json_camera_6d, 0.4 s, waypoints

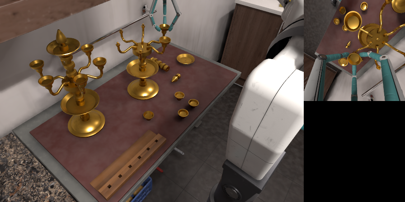R 54 -318 978, 5 65 75, -84 -39 39, 38, tips 0 -25 199, 21 13 199, -23 13 199. Base. Camera 791, 1 -71 -70
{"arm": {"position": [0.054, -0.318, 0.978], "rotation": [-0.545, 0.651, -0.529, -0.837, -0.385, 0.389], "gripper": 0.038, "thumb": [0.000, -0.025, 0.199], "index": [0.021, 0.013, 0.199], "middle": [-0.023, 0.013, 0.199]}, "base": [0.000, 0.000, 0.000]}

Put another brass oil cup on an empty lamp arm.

{"arm": {"position": [0.054, -0.318, 0.978], "rotation": [-0.545, 0.651, -0.529, -0.837, -0.385, 0.389], "gripper": 0.040, "thumb": [0.000, -0.027, 0.199], "index": [0.022, 0.014, 0.199], "middle": [-0.025, 0.014, 0.199]}, "base": [0.000, 0.000, 0.000]}
